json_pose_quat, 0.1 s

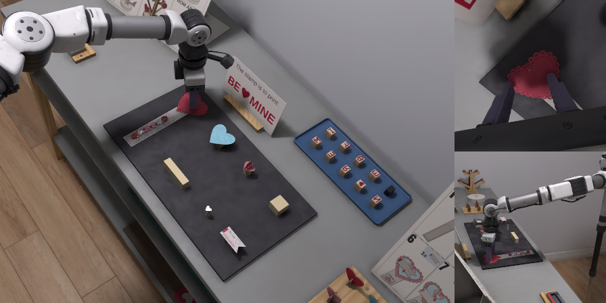R 903 73 35, -1 -4 -100, -54 -84 4, 49. Base. Camera 330 -573 1040, 43 37 -82, 74 -66 9
{"arm": {"position": [0.903, 0.073, 0.035], "rotation": [0.019, 0.960, -0.279, 0.000], "gripper": 0.049}, "base": [0.000, 0.000, 0.000]}

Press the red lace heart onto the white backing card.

{"arm": {"position": [0.900, 0.073, 0.036], "rotation": [0.023, 0.980, -0.198, 0.001], "gripper": 0.052}}
